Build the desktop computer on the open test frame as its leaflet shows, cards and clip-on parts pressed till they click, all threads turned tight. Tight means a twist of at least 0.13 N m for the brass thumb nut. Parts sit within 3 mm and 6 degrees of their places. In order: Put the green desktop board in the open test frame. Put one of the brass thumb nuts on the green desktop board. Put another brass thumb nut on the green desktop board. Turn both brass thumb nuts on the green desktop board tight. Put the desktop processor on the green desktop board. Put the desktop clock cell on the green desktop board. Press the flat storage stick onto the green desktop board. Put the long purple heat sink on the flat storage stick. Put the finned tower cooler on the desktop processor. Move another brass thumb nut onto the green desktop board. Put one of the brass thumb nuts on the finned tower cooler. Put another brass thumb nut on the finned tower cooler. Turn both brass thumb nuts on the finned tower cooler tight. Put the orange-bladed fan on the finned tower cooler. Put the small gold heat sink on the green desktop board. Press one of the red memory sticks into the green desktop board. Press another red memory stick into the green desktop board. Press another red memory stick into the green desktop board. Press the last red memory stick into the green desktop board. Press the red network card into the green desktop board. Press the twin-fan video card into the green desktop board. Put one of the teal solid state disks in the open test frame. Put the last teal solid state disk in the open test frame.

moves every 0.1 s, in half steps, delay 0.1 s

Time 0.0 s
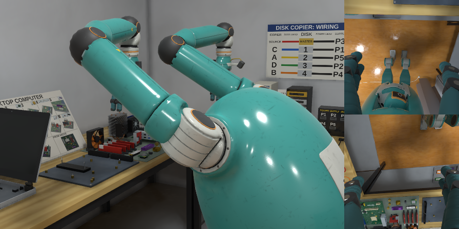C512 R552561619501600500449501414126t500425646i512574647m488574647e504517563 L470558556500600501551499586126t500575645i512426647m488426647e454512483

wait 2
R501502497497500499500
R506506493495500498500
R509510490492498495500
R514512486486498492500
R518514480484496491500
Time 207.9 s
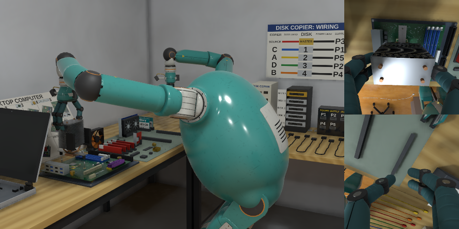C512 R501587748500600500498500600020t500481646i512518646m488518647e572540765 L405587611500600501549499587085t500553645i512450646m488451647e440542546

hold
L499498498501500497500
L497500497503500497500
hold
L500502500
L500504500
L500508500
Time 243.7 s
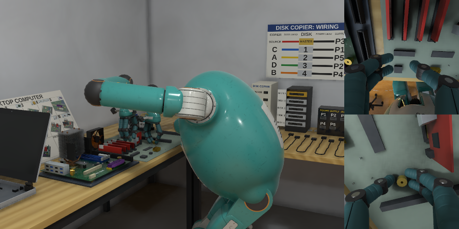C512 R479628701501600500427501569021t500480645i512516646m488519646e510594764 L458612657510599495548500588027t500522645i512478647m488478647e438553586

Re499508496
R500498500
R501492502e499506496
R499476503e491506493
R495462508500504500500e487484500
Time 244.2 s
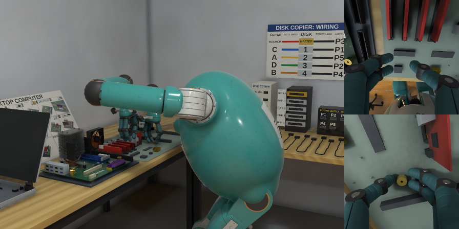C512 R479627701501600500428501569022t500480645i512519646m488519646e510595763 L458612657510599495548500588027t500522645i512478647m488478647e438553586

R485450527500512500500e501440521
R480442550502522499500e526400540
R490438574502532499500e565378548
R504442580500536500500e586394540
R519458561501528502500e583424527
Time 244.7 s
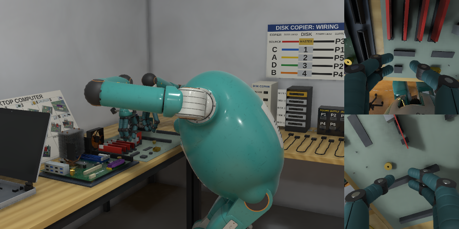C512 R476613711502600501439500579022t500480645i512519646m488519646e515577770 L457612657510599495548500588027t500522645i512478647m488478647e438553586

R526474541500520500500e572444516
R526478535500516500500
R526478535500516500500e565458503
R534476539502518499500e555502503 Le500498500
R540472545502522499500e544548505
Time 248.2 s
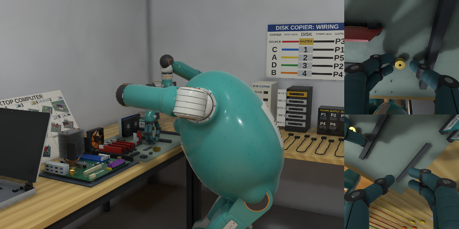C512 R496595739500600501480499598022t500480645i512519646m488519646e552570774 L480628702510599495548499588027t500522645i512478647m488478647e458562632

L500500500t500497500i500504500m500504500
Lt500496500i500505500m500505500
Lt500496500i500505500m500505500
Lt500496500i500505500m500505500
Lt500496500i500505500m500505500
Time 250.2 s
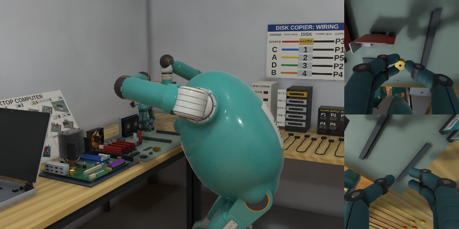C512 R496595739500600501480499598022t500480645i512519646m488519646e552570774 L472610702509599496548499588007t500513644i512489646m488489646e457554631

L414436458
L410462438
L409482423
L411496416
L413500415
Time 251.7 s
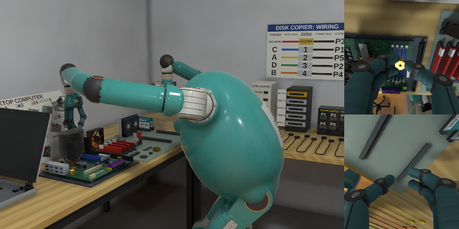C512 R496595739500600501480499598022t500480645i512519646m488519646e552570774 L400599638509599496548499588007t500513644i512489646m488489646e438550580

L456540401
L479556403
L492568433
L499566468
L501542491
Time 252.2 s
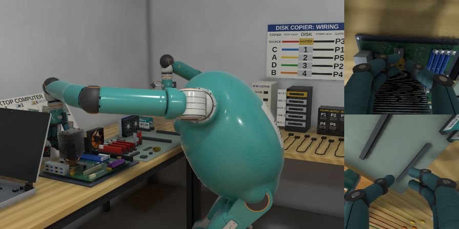C512 R496594739500600501480499598022t500480645i512519646m488519646e552570774 L394612618509599496548499588007t500513644i512489646m488489646e438556566

L499514498
hold
hold
L498500501
L496502501502502499500
L494502502
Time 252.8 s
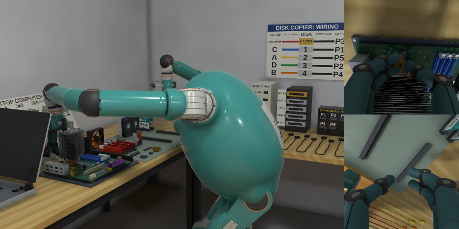C512 R496595739500600501480499598022t500480645i512519646m488519646e552570774 L393616618509599496549499587007t500513644i512489646m488489646e438558564

L497504503
L501504502
L502506499
L500508500
L500508500
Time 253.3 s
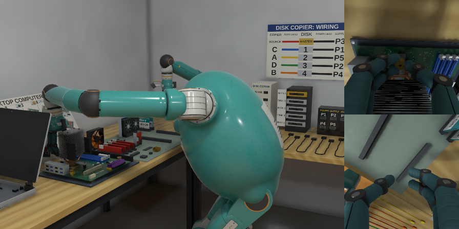C512 R496595739500600501480499598022t500480645i512519646m488519646e552570774 L393617618509600496549499587007t500513644i512489646m488489646e438559565

L500506500
L500506500
L500508500
L500508500
L498504501
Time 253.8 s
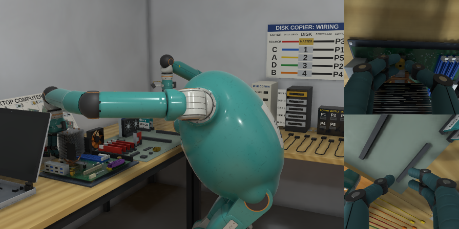C512 R496595739500600501480499598022t500480645i512519646m488519646e552570774 L393619618509600496549499587006t500513644i512490645m488489646e438560565

Li500507498
L498500501
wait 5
Lt500494498i500504499m500505499
Lt500499500i500501500m500501500
Lt500501500i500499500m500499500
Lt500503500i500497500m500498500
Lt500503500i500496500m500496500
Lt500506500i500492500m500493500
Li500493500m500493499
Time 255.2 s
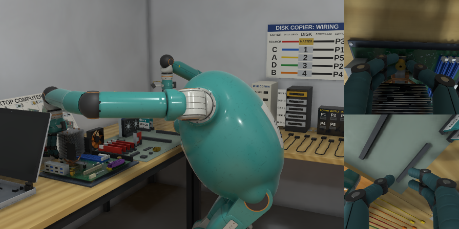C512 R496595739500600501480499598022t500480645i512519646m488519646e552570774 L393619618509600496549499587014t500517645i512486646m488485647e438560565

Lm500496499
Lm500498500
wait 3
L500498500
hold
L500496500
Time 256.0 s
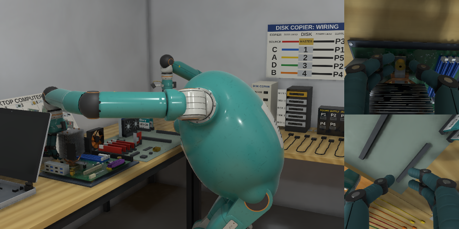C512 R496595739500600501480499598022t500480645i512519646m488519646e552570774 L393619618509600496549499587024t500521645i512480646m488479646e438560565

L500492500
L500486500
L500480500
L500472500
L500464500
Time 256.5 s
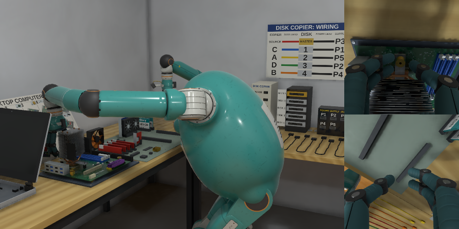C512 R496595739500600501480499598022t500480645i512519646m488519646e552570774 L393616618509600496549499587024t500521645i512480646m488479646e438559565

L500468500
L500484500
hold
hold
L492466486t500509500i500490500m500491500
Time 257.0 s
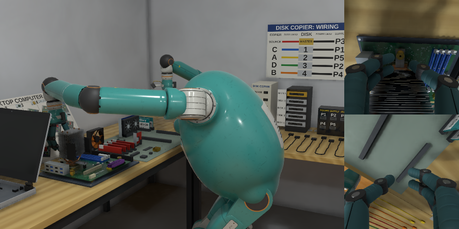C512 R496595739500600501480499598022t500480645i512519646m488519646e552570774 L393610618509600496549499587024t500521645i512480646m488479646e438556565

L486432469t500518500i500482500m500483500
L486410458t500524500i500476500m500477500
L497412452501498502500i500482500
L522422445505496509500m500490500
L550440439508494516500
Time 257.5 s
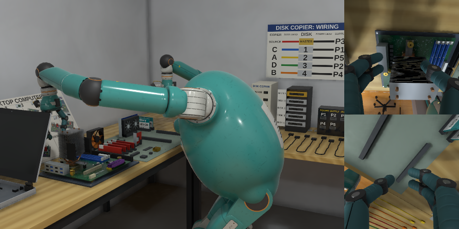C512 R496595739500600501480499598022t500480645i512519646m488519646e552570774 L391593610508600497549499587069t500544645i512458647m488458647e440548562

L572460435512492519500
L582482433512490519500
L578514434514490520500
L567544434517490522500
L550570439517490522500e596504398
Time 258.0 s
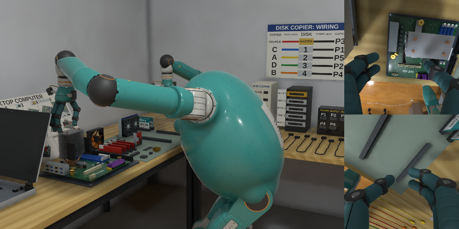C512 R496595739500600501480499598022t500480645i512519646m488519646e552570774 L410586592488599508542497591075t500547645i512454646m488455647e460545523

L533586445516490520500
L510594453515492516500
L489594459511494513500
L465578470507496508500
L452556482
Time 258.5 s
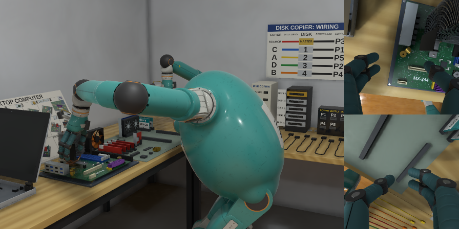C512 R496595739500600501480499598022t500480645i512519646m488519646e552570774 L413609579472594519535492593076t500547645i512454646m488455647e476548510

L465530492501500502500
hold
hold
L502500499
L500502500
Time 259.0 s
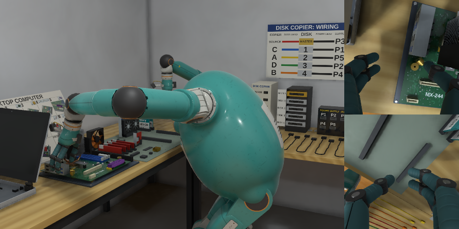C512 R496595739500600501480499598022t500480645i512519646m488519646e552570774 L407615577471594520535491593076t500547645i512454646m488455647e474550510

L500508500
L501514502501500502500
L498518501
L496518500
L497516499
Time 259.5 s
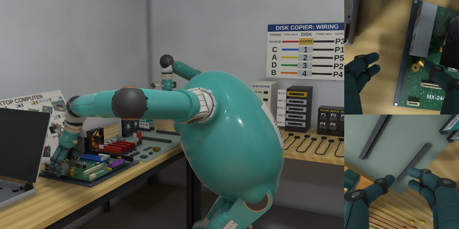C512 R496595739500600501480499598022t500480645i512519646m488519646e552570774 L407617577470593520535492593076t500547645i512454646m488455647e474551510

L497514499
hold
hold
hold
L500500500
L498504501
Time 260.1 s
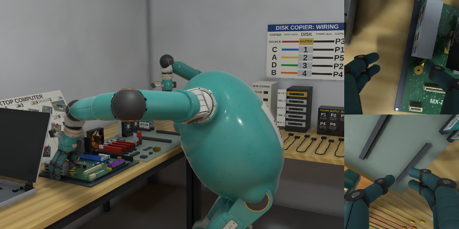C512 R496595739500600501480499598022t500480645i512519646m488519646e552570774 L407620577470593520535491593076t500547645i512454646m488455647e473552510

hold
L498504501
L500504500
L500504500
hold
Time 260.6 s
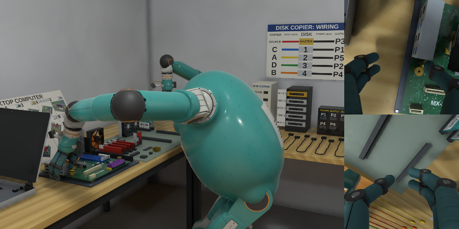C512 R496595739500600501480499598022t500480645i512519646m488519646e552570774 L406621577470593520535491593076t500547645i512454646m488455647e473552511

L500504500
hold
L500500500
Lt500499501
hold
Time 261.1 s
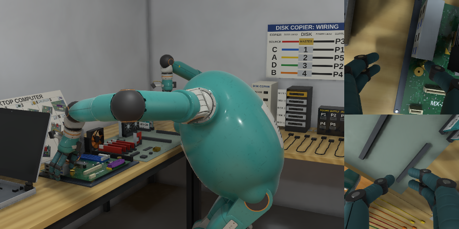C512 R496595739500600501480499598022t500480645i512519646m488519646e552570774 L406621577470593520535491593076t500548645i512454646m488455647e473552511

L500500500500500500500
hold
Lt500499500
hold
L501502497
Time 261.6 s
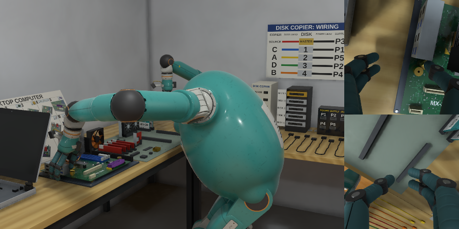C512 R496595739500600501480499598022t500480645i512519646m488519646e552570774 L406621577470593520535491593076t500547646i512454646m488455647e473552511

Lt500499500
L502502499
L503502501
L503502501
L503502503t500499499
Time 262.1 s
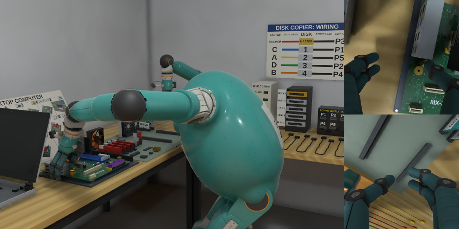C512 R496595739500600501480499598022t500480645i512519646m488519646e552570774 L407621577470593521535491593076t500547646i512454646m488455647e473552510

L505500502
L505500502
L505498502
L505498502
L506498504t500501501
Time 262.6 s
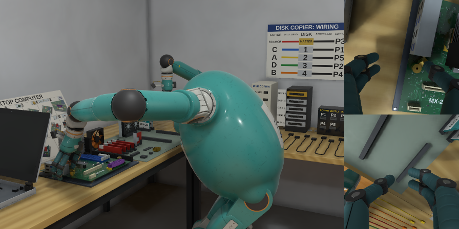C512 R496595739500600501480499598022t500480645i512519646m488519646e552570774 L408621578470593520535491593075t500546645i512454646m488455647e473552510

L508500503
L508500503
L507500502
L505500502
L505500502
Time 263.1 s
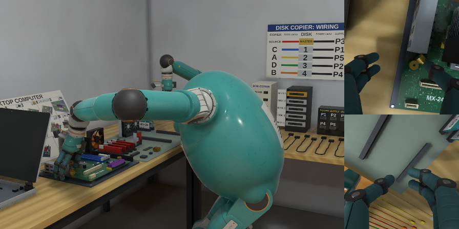C512 R496595739500600501480499598022t500480645i512519646m488519646e552570774 L410621578470593520535491593076t500547646i512454646m488455647e474552510

L508500503
L508502503
L507502502
L505502502
L505502502
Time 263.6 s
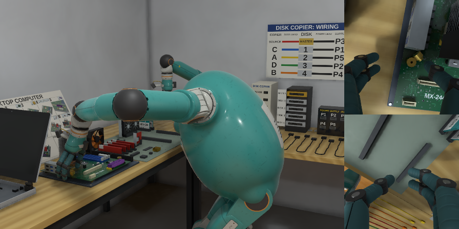C512 R496595739500600501480499598022t500480645i512519646m488519646e552570774 L412621579470593520535491593076t500547646i512454646m488455647e474551510

L505500502
L505494502
L503484501
L500478500
L497474499
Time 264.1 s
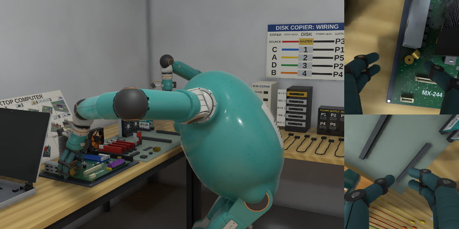C512 R496595739500600501480499598022t500480645i512519646m488519646e552570774 L413619580470593520535491593076t500547646i512454646m488455647e475551510

L497482499
hold
hold
L498502494500496500500t500503500i500496500m500496500
L498504490502492499500t500512500i500488500m500487500
L499504485502490499500t500520500i500480500m500480500
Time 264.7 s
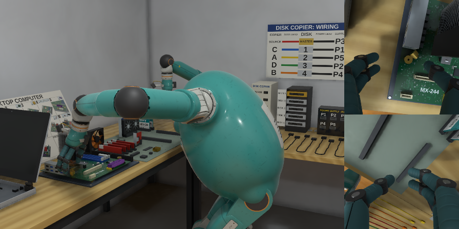C512 R496595739500600501480499598022t500480645i512519646m488519646e552570774 L412616579470593520534491594077t500548646i512453646m488454647e475550509

L501504485502490499500t500522500i500480501m500480500
L501504485500492500500t500514500m500486500
L500504487500492500500i500491499m500491499
L500504487502492499500t500504499
L500504487502492499500
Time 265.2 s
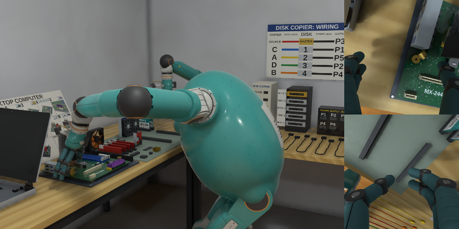C512 R496595739500600501480499598022t500480645i512519646m488519646e552570774 L412617575469593518526490596126t500573646i512429647m488428647e478549508

L500502487502490499500i500499500
L500502489500490500500m500499500
L500502489500492500500
L501502491502492499500
L501502491502492499500
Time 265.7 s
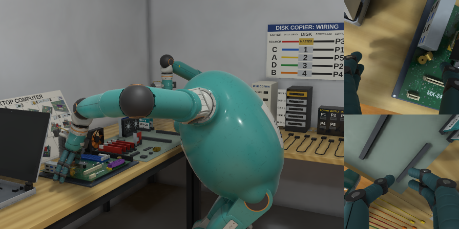C512 R496595739500600501480499598022t500480645i512519646m488519646e552570774 L412618572468593517518489598126t500576645i512426647m488426646e479549507

L502502493502490499500
L500502494500490500500
L500502494500492500500
L500502496502492499500
L500502496502492499500
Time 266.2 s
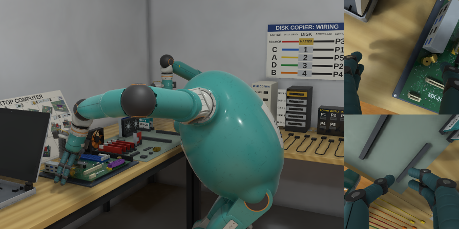C512 R496595739500600501480499598022t500480645i512519646m488519646e552570774 L412619570467593515510487599126t500576645i512426647m488426646e480548507

L500500496500492500500
L500502496500492500500
L494506502503494501500
L489510506
L491510504500500500500
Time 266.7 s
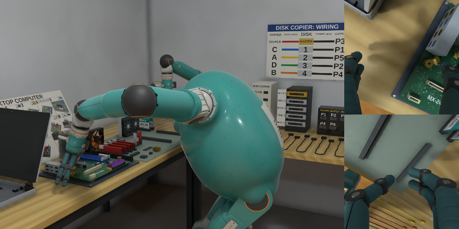C512 R496595739500600501480499598022t500480645i512519646m488519646e552570774 L412620570466593514503486599126t500576645i512426647m488426646e480549507

L494510500
hold
L497502499
hold
L500500500
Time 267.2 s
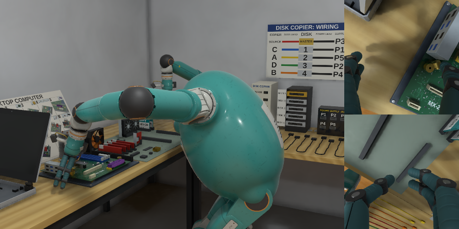C512 R496595739500600501480499598022t500480645i512519646m488519646e552570774 L410621570466593514503486599126t500576645i512426647m488426646e479550507

hold
L499502498
L499504496
L499506496
hold
L500504500
